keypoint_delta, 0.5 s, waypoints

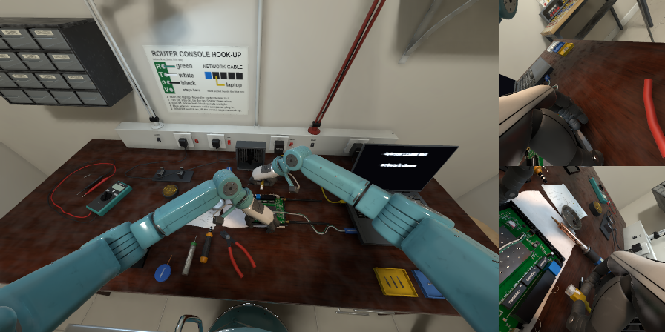R 52 546 412, 6 97 22, -98 2 17, 2, tips 18 34 106, 18 58 108, 7 44 63. L 36 558 238, 0 100 0, -97 0 22, 46, tips 16 -17 124, 21 -77 126, 4 -78 125. Base. Head 3 47. Camera 1324, 0 73 69, 100 0 0

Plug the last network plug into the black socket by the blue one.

R509515490482500505491498503t502518491i504484489m500500500 L500500500496500501505500499t500500500i500500500m500500500 B500500500 E499500
